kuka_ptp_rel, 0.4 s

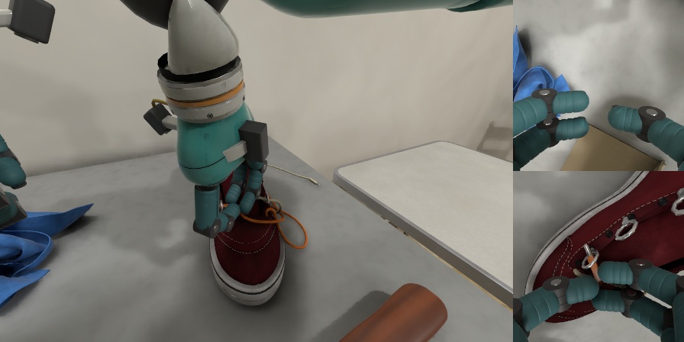R joints 83 33 -77 108 64 -94 129, 417 -41 877, 24 -15 -96, 76 -59 28, 0, tips 0 -9 130, 12 8 132, -12 2 130. L joints 108 62 -99 129 85 -68 127, 373 143 953, 17 2 -99, -78 -60 -15, 14, tips 0 16 129, 12 -15 130, -12 -15 131. Torso joints 482. Base. Head -12 30. Camera 197 -19 1061, 85 -18 -50, -21 -98 0

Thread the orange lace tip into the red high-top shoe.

R: PTP_REL {A1 -1.19, A2 1.33, A3 1.24, A4 0.57, A5 -0.42, A6 3.30, A7 -2.18}
L: GRIP(13.9)
